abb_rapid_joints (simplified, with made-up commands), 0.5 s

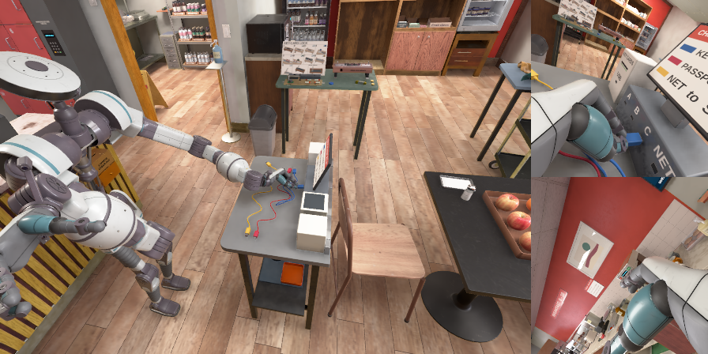R joints 65 1 31 128 -21 -77 66, 605 -569 672, 99 -12 3, -13 -99 5, 119, tips 21 -14 152, 30 130 154, 6 130 155. L joints 50 32 -49 83 -14 -80 151, 873 330 59, 83 1 -56, 1 -100 0, 0, tips 21 -46 153, 25 -62 154, 9 -54 86. Torso joints 555. Base. Camera 993 -723 1023, -20 74 -65, 98 21 -6
T_ROB_R: MoveAbsJ [65.1,1.4,31.3,128.1,-20.8,-76.5,66.1], v10, fine, tool0;
T_ROB_R: g_MoveTo 119.0;
T_ROB_R: Set_thumb [21.4,-13.6,151.9];
T_ROB_R: Set_index [29.9,129.6,153.6];
T_ROB_R: Set_middle [5.8,130.3,154.5];
T_ROB_L: MoveAbsJ [49.8,32.2,-49.3,83.0,-13.7,-79.7,150.7], v10, fine, tool0;
T_ROB_L: g_MoveTo 0.0;
T_ROB_L: Set_thumb [21.0,-46.1,152.6];
T_ROB_L: Set_index [25.4,-62.1,154.4];
T_ROB_L: Set_middle [8.9,-53.9,86.1];
Set_torso [555.0];
Set_base [0.0,0.0,0.0];

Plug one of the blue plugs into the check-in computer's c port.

T_ROB_R: MoveAbsJ [65.0,1.2,31.0,127.6,-21.2,-76.0,66.4], v10, fine, tool0;
T_ROB_R: Set_thumb [21.2,-13.5,151.9];
T_ROB_R: Set_index [30.0,129.5,153.6];
T_ROB_R: Set_middle [5.7,130.2,154.5];
T_ROB_L: MoveAbsJ [50.9,30.8,-48.4,79.6,-12.4,-77.0,150.6], v30, fine, tool0;
T_ROB_L: Set_thumb [21.8,-55.7,150.3];
T_ROB_L: Set_index [26.4,-54.0,151.8];
T_ROB_L: Set_middle [8.9,-54.9,85.8];
